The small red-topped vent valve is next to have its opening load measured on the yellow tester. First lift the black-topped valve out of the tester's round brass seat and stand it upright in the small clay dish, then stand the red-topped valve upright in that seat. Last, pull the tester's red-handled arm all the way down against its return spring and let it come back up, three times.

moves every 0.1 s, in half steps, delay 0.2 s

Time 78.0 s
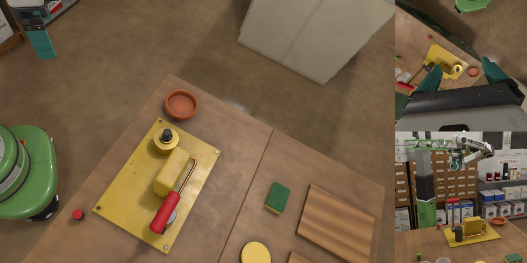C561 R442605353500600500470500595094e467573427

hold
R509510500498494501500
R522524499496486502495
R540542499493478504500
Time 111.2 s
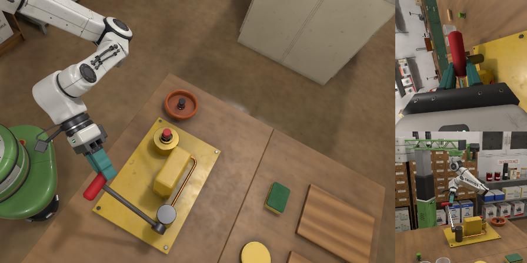C561 R475664302554552433451583525027e462662417

R586452456514500526500
R587464455513500525500
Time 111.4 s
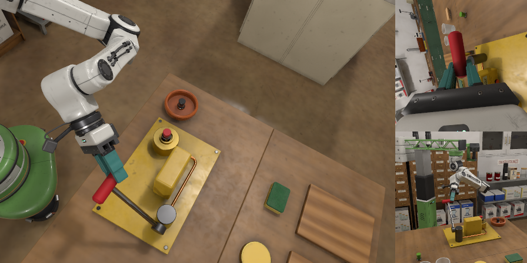C561 R481657299550558435446579528027e469652411

R587472455513500525500
R579484457512500523500
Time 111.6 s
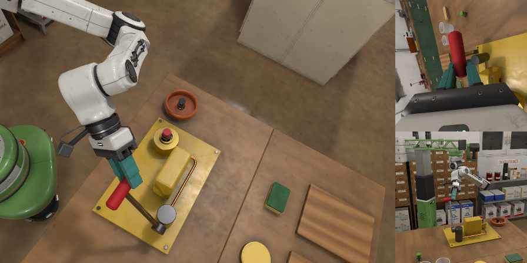C561 R491650293542568440436569533028e473644404

R569492463509500518500
R549500474507502512500
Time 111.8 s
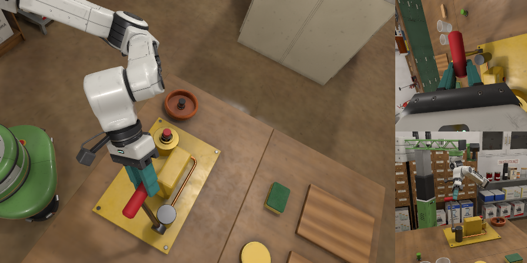C561 R498647290537573442431563536028e475637397

R532502483502502508500
R515504490e502488490
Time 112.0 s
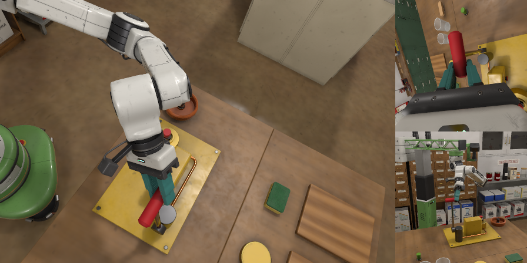C561 R506645286530579446426555538028e476632390

R504504495500500500500e502492499
hold
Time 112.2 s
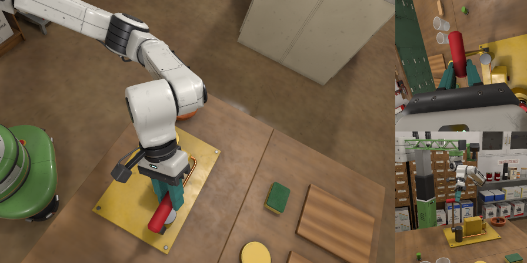C561 R512645283526581448423550540028e476630387

hold
R503504496500500500522
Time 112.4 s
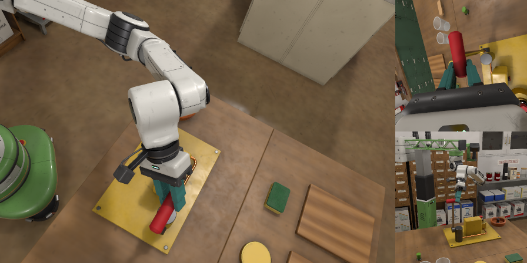C561 R512645283526581448423550540028e476629387

hold
hold
hold
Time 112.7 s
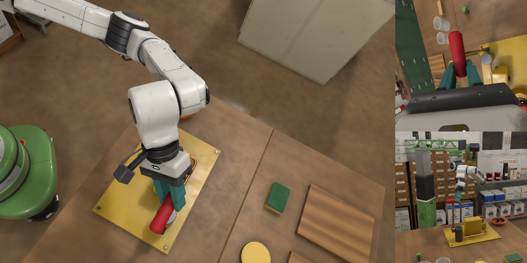C561 R512645283526581448423550540028e476629387

hold
hold
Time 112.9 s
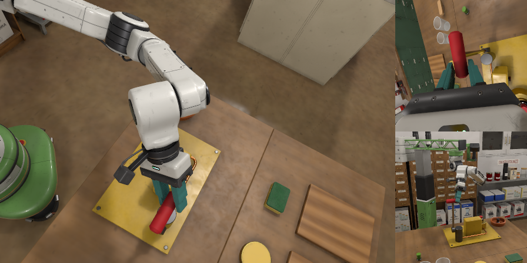C561 R512645282526581448423550540038e476629387

R499496503500500500506
R493482513
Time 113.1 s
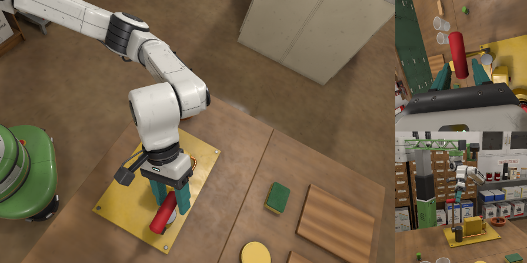C561 R512645282526581448423550540050e476629386

R488462524500500500510
R481442537
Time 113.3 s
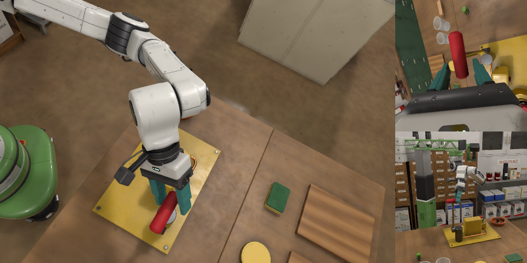C561 R512645282526581448423550540054e476629387

R476430545501500502511
R475424547
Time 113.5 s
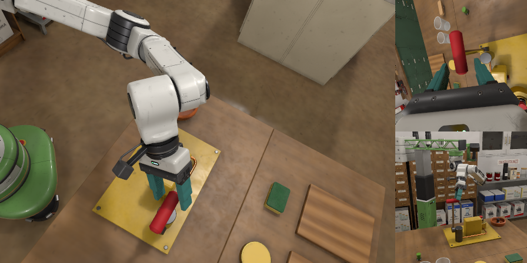C561 R511641285526581448423550539064e477628388

R476428545500500500506e507462530
R481442537
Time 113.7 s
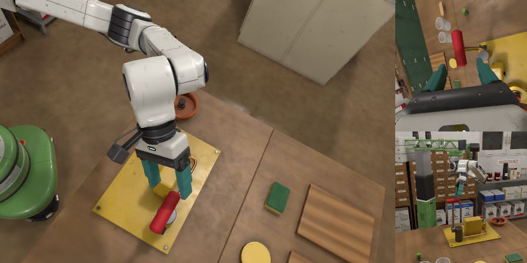C561 R509634290526581448423550539074e478625392

R486460525
R492480511
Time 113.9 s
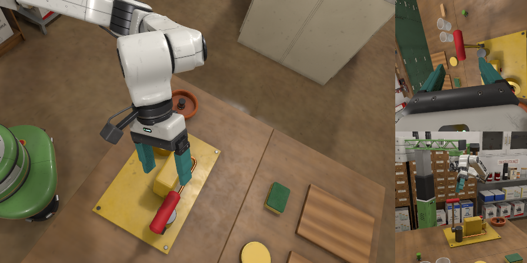C561 R506626294526581448423550539080e478621395

hold
hold
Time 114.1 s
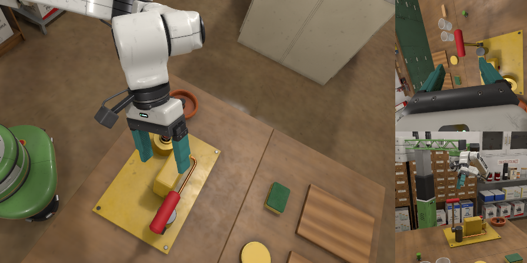C561 R505622297526581448423550539080e479619397

hold
hold
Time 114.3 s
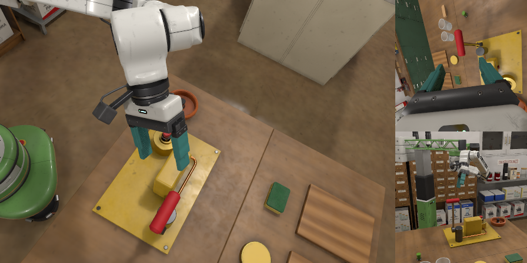C561 R504621298526581448423550539080e479619397

hold
hold
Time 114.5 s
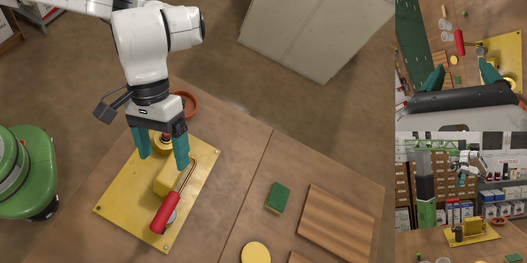C561 R504621298526581448423550539080e479619397

hold
hold
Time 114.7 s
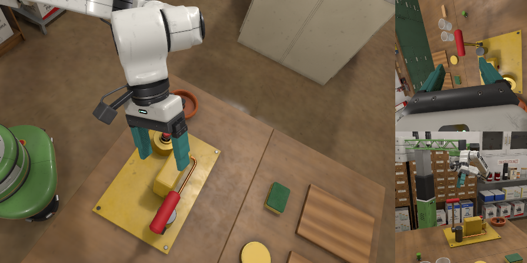C561 R504621298526581448423550539080e479619397

hold
hold
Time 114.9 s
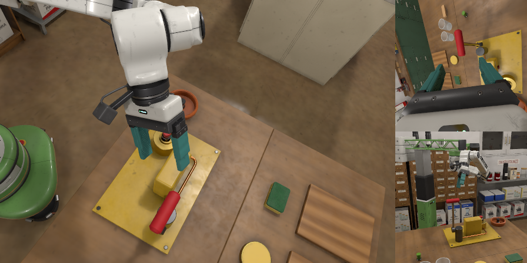C561 R504621298526581448423550539080e479619397

done
